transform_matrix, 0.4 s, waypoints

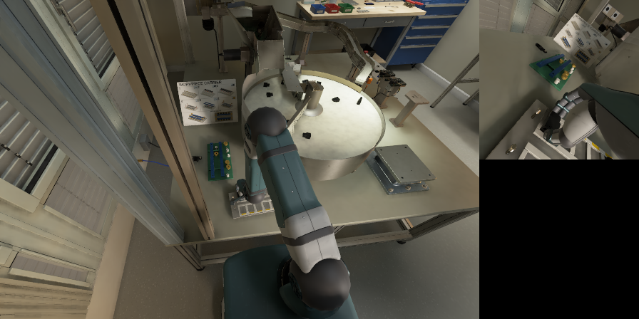R 483 124 38, 1 11 -99, 99 10 2, 33, tips 16 21 124, 24 69 126, 6 69 126. Base. Camera 15 167 919, 62 -5 -79, -8 -100 0
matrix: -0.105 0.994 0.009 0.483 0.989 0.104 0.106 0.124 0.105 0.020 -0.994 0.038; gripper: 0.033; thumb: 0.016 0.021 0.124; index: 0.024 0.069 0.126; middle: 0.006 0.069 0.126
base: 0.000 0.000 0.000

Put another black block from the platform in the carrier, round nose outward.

matrix: -0.106 0.994 0.009 0.482 0.989 0.104 0.106 0.123 0.105 0.020 -0.994 0.035; gripper: 0.019; thumb: 0.017 0.032 0.122; index: 0.023 0.062 0.125; middle: 0.006 0.064 0.124
